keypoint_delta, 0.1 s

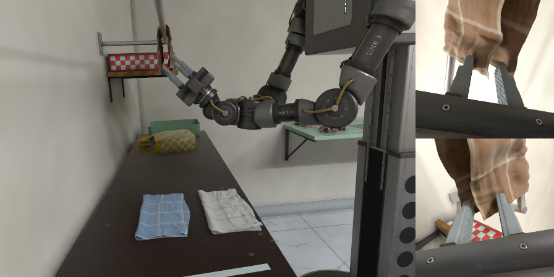R -132 -36 1077, -70 -71 -9, 70 -71 9, 32. L -104 -42 867, -71 -70 5, -70 71 -9, 30. Base. Camera 1162, -1 20 98, 100 4 0

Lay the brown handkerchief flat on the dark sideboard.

R500500500503497500497503500 L501500500503497501496504500 B500500500
